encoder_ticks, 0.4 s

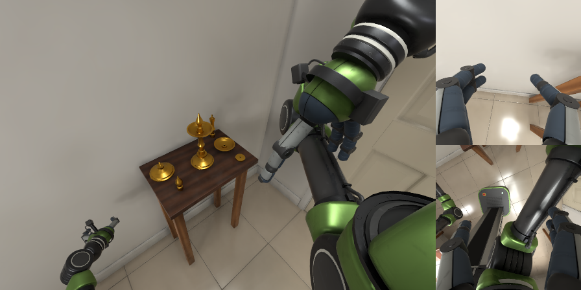R joints 27 83 137 -38 113 38, 248 -229 1264, 0 0 -100, 2 -100 0, 126, tips 0 -75 146, 12 74 147, -12 74 147. L joints 17 -3 96 52 -50 53, 621 322 679, 77 28 -58, 34 -94 0, 76, tips 0 47 146, 12 -46 147, -12 -46 147. Torso joints 466. Base. Camera 111 -25 1479, 69 -27 -67, -35 -93 0
2352,2991,3605,1612,3336,2478,126,0,-75,146,12,74,147,-12,74,147,2238,2009,3141,2642,1480,2649,76,0,47,146,12,-46,147,-12,-46,147,466,0,0,2048

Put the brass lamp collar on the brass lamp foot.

2348,2993,3606,1610,3336,2482,126,0,-75,146,12,74,147,-12,46,153,2239,2008,3141,2644,1479,2647,76,0,47,146,12,-47,147,-12,-47,147,466,0,0,2047
